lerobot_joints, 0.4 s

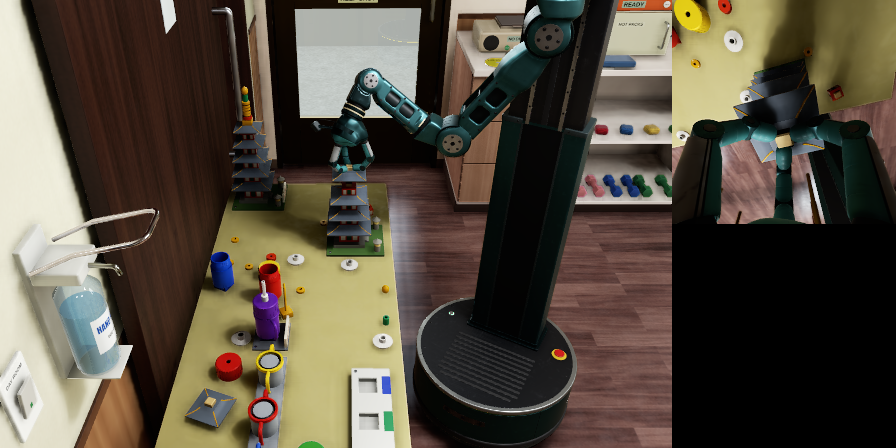R joints 71 27 100 34 -101 137, 281 -410 960, 0 0 -100, -97 24 0, 17, tips 0 -18 135, 14 8 136, -14 8 136. Torso joints 716. Base. Camera 1545 343 1808, -69 -44 -57, -53 85 -1
{"j1.pos": 71.5, "j2.pos": 26.8, "j3.pos": 100.3, "j4.pos": 33.6, "j5.pos": -100.9, "j6.pos": 136.8, "grip.pos": 12, "thumb_x.pos": 0.0, "thumb_y.pos": -18.0, "thumb_z.pos": 135.4, "index_x.pos": 14.1, "index_y.pos": 8.1, "index_z.pos": 135.9, "middle_x.pos": -14.2, "middle_y.pos": 8.2, "middle_z.pos": 136.0, "t1.pos": 715.6, "forward.pos": 0.0, "left.pos": 0.0, "turn_left.pos": 0.0}

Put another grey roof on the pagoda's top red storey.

{"j1.pos": 70.9, "j2.pos": 26.2, "j3.pos": 99.6, "j4.pos": 31.9, "j5.pos": -99.6, "j6.pos": 136.7, "grip.pos": 2, "thumb_x.pos": 0.0, "thumb_y.pos": -2.4, "thumb_z.pos": 124.4, "index_x.pos": -8.9, "index_y.pos": -0.9, "index_z.pos": 115.9, "middle_x.pos": 8.8, "middle_y.pos": -1.8, "middle_z.pos": 115.9, "t1.pos": 715.6, "forward.pos": 0.0, "left.pos": 0.0, "turn_left.pos": 0.0}
